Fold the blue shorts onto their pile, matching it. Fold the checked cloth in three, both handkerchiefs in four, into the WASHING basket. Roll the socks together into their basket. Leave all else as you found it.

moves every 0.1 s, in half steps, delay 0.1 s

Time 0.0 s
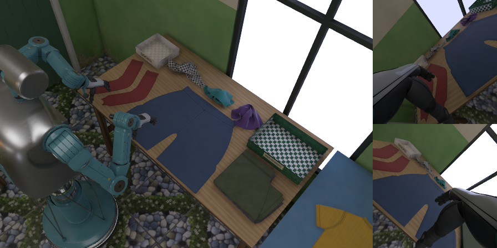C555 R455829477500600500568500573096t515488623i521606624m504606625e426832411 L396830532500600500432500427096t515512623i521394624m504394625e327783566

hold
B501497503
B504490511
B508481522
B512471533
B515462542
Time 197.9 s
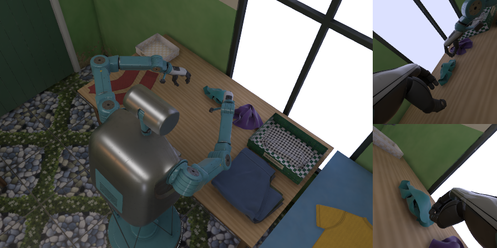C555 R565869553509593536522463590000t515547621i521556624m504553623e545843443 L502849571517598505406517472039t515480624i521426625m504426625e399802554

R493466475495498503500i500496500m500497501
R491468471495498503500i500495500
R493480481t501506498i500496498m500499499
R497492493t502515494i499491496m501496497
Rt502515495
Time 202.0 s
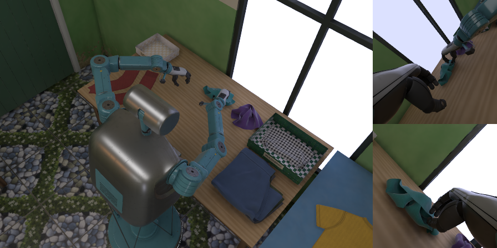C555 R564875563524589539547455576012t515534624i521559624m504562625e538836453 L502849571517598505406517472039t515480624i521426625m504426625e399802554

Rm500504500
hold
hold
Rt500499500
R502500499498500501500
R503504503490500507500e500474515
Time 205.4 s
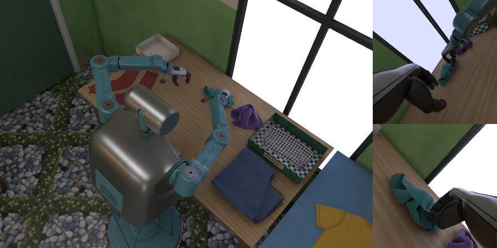C555 R564878562515596525550471581000t516543622i521557625m504556624e541825458 L502849571517598505406517472039t515480624i521426625m504426625e399802554

R499488498502498499500t501514494
R498484496e518492492
R499482494502498499500e522488490
R498478492501498497500e525488486
R496478491502496499500e526492486
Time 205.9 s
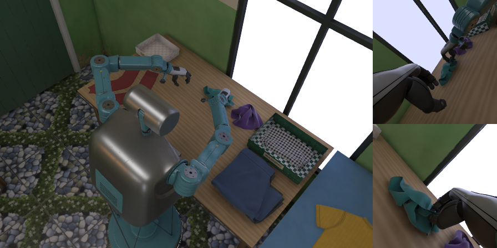C555 R564874561516595526549469582000t517543622i521557625m504556624e546823455 L502849571517598505406517472039t515480624i521426625m504426625e399802554

R498478490
R497476488500498500500
R494474487500496500500
R494474483500496500500
R493474479498496501500
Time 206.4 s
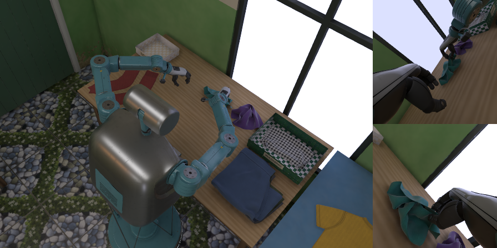C555 R562867558515595528546468583000t517543622i521557625m504556624e552821451 L502849571517598505406517472039t515480624i521426625m504426625e399802554

R491472476498494501500
R487472473496494502500
R487474471496496502500
R487474471498496501500
R488478475498496501500
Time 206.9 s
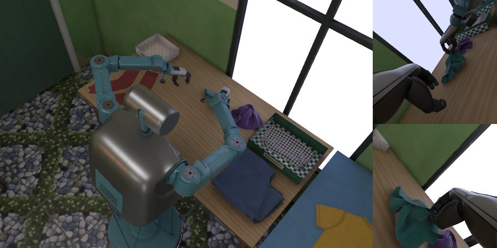C555 R559860551514595527543470585000t517543622i521557625m504556624e559819444 L502849571517598505406517472039t515480624i521426625m504426625e399802554

R491484480e516486486
R497490488
R498496496
hold
hold
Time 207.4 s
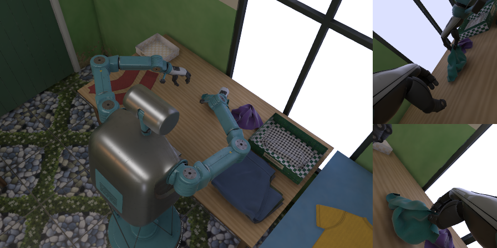C555 R558857547513596526541471586000t517543622i521557625m504556624e562817442 L502849571517598505406517472039t515480624i521426625m504426625e399802554

hold
hold
hold
hold
R496490495
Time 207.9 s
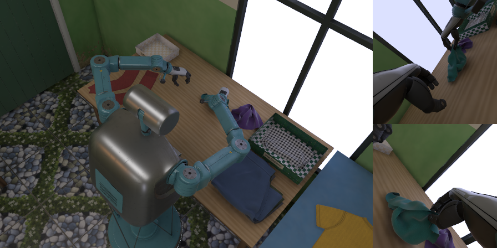C555 R558857547513596526541471586000t517543622i521557625m504556624e562817443 L502849571517598505406517472039t515480624i521426625m504426625e399802554

R491478489502498499500
R486464484504498498500
R483456482504498498500
R482450480504498498500
R479446479504498498500
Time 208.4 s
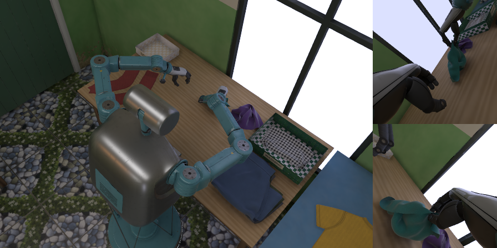C555 R555849544514595529540468586000t517543622i521557625m504556624e565815439 L502849571517598505406517472039t515480624i521426625m504426625e399802554

R479444479504498498500
R482444480504498498500e513470490
R483444482504496498500
R484442483504496498500
R484442485505498497500
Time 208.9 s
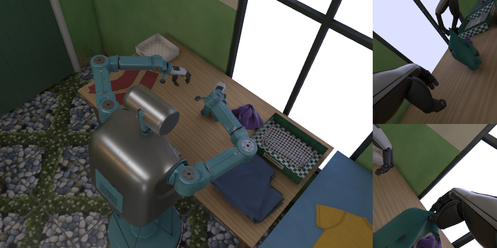C555 R550834538515593533537464586000t517543622i521557625m504556624e568808437 L502849571517598505406517472039t515480624i521426625m504426625e399802554

R485442487507498497500
R485442487509498496500
R484440490512498497500e506474495
R484440490512498497500
R483440492511498495500
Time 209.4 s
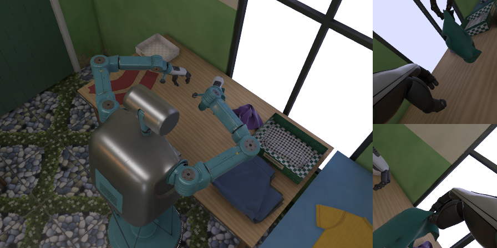C555 R546818535517590541534456583000t517543622i522557625m504556624e569802435 L502849571517598505406517472039t515480624i521426625m504426625e399802554

R484440494511498495500
R482442495511498495500
R485442496511498495500
R488448497509498496500
R491458500507500497500e498478501
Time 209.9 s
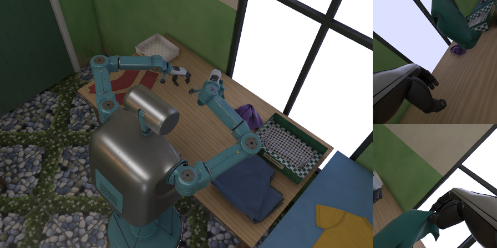C555 R542803534520585549531447579000t517543622i522557625m504556624e569797436 L502849571517598505406517472039t515480624i521426625m504426625e399802554

R494468501505500497500e498480501
R496484500504500498500
hold
R500500500
hold
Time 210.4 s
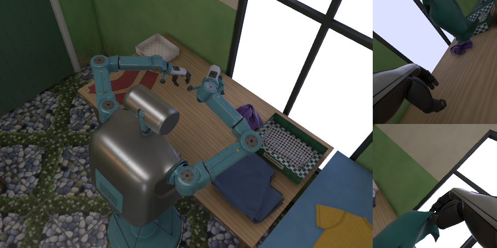C555 R540796534521582553530443576000t517543622i522557625m504556624e568794436 L502849571517598505406517472039t515480624i521426625m504426625e399802554

hold
hold
hold
hold
hold
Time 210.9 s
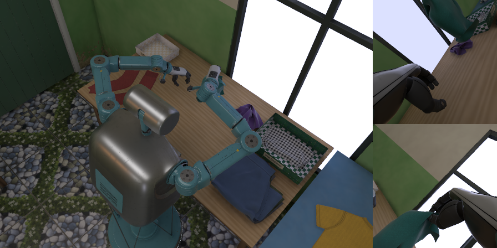C555 R540796534521582553530443577000t517543622i522557625m504556624e568794436 L502849571517598505406517472039t515480624i521426625m504426625e399802554

hold
R500500500500494500500 L500498500499502498500
R499500498500488500500 L497494499501506497500
R501500497501482502500 L497492499500510496500
R501500497501478502500 L497490497499512494500
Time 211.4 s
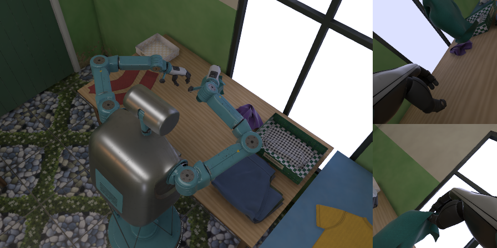C555 R540796534518582554525443578000t517543622i522557625m504556624e570795434 L502848570518598505405519475039t515480624i521426625m504426625e398802554

R501500497500474500500 L497490497499512494500
R498500496500470500500 L497488497500512491500
R500500496500470500500 L495488498500514491500
R500500496500470500500 L495488498500514491500
R498498496500470500500 L497486497498514492500
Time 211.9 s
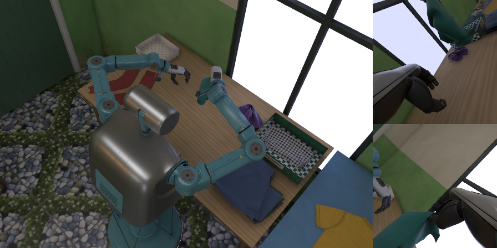C555 R540796533504582557505443582000t517543622i522557625m504556624e573797427 L501845570526597502404526486039t515480624i521426625m504426625e395802553

R501500497500470500500e507494481 L497486497499514494500
R501500497501472502500 L495488498501514493500
R501500497501472502500 L495488498500514491500
R499500498500470500500 L497488497498514492500
R499500498500470500500 L497488497498514492500
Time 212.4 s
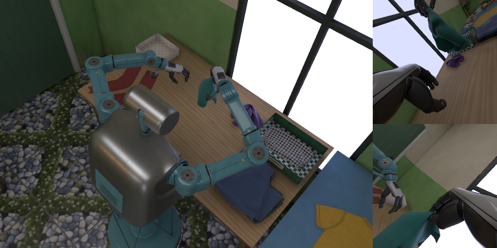C555 R539796533490582556485443581000t517543622i521557625m504556624e575797424 L500841569532595499405532497039t515480624i521426625m504426625e393803552

R499500498500470500500 L495488498501514493500
R499500498500470500500 L495488498501514493500
R499500498500472500500 L497488497498514492500
R499500498500472500500 L497486499498514492500
R499500498500470500500 L497488497500514491500
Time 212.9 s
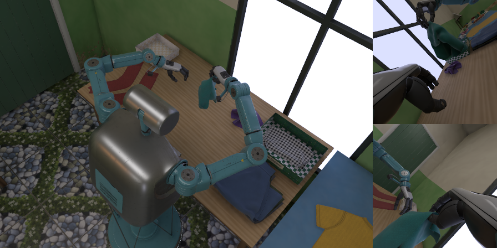C555 R538796532474582551463443573000t517543622i521557625m504556624e573801428 L500838568539592493409539511039t515480624i521426625m504426625e392805552

R499502498500470500500 L497488497500514491500
R499500498500472500500 L497488499499514494500
R497500499500474500500 L497488499499512494500
R499500498500480500500 L497492497499510494500
R500500500499486498500 L497494499500508496500
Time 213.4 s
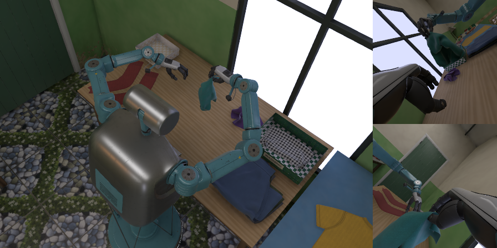C555 R537796531461582543445442561000t517543622i521557625m504556624e569804435 L499834567544589488414546521039t515480624i521426625m504426625e393806552

R500500500
R500500500498498501500
hold
R500500500500500500500
hold
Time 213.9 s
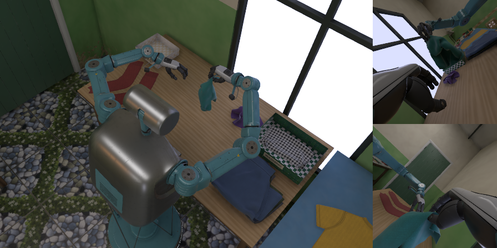C555 R537796531460582540442443559000t517543622i521557625m504556624e568803437 L499834567545588487415547524039t515480624i521426625m504426625e393806552

hold
hold
hold
hold
hold
